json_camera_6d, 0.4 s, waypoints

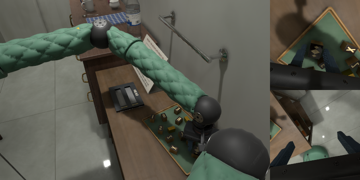R 162 260 442, 7 77 64, 0 64 -77, 110. L 232 223 776, 7 77 64, -89 -25 39, 43. Camera 711, -7 -77 -64
{"right": {"position": [0.162, 0.260, 0.442], "rotation": [0.998, -0.052, -0.040, 0.002, 0.637, -0.771], "gripper": 0.110}, "left": {"position": [0.232, 0.223, 0.776], "rotation": [-0.456, 0.590, -0.667, -0.888, -0.247, 0.389], "gripper": 0.043}}

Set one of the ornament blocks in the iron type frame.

{"right": {"position": [0.162, 0.261, 0.443], "rotation": [0.998, -0.052, -0.041, 0.002, 0.636, -0.772], "gripper": 0.110}, "left": {"position": [0.231, 0.224, 0.776], "rotation": [-0.456, 0.590, -0.666, -0.888, -0.246, 0.389], "gripper": 0.015}}
